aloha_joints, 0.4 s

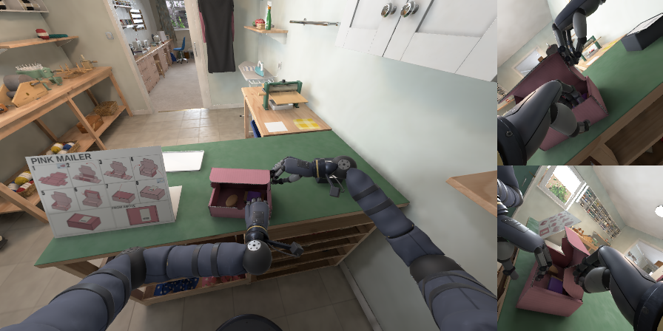R joints 31 40 -26 97 103 -59 -54, 542 -125 155, 17 53 -83, 25 79 56, 0, tips 14 43 123, 22 52 126, 4 51 125, -12 51 122, -27 53 109. L joints 41 13 -85 113 -24 -91 79, 464 -70 65, 49 -6 -87, -86 11 -50, 37, tips 15 -20 124, 21 -73 125, 4 -73 126, -12 -74 121, -27 -76 109. Torso joints 736. Base. Head -3 42. Camera 134 -5 605, 74 -4 -67, -5 -100 0
[0.713, 0.219, -1.490, 1.965, -0.420, -1.581, 1.378, 0.39, 0.015, -0.020, 0.124, 0.021, -0.073, 0.125, 0.004, -0.073, 0.126, -0.012, -0.074, 0.121, -0.027, -0.076, 0.109, 0.550, 0.704, -0.456, 1.694, 1.799, -1.022, -0.948, 0.00, 0.014, 0.043, 0.123, 0.022, 0.052, 0.126, 0.004, 0.051, 0.125, -0.012, 0.051, 0.122, -0.027, 0.053, 0.109, 0.736, 0.000, 0.000, 0.000, -0.053, 0.731]

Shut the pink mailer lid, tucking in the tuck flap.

[0.778, 0.299, -1.409, 2.190, -0.221, -1.635, 1.235, 0.43, 0.015, -0.018, 0.124, 0.021, -0.075, 0.125, 0.004, -0.076, 0.126, -0.012, -0.076, 0.121, -0.027, -0.078, 0.109, 0.433, 0.715, -0.339, 1.633, 1.982, -1.103, -1.170, 0.02, 0.014, 0.037, 0.124, 0.022, 0.058, 0.126, 0.004, 0.056, 0.125, -0.012, 0.057, 0.122, -0.027, 0.058, 0.109, 0.737, 0.000, 0.000, 0.000, -0.053, 0.731]
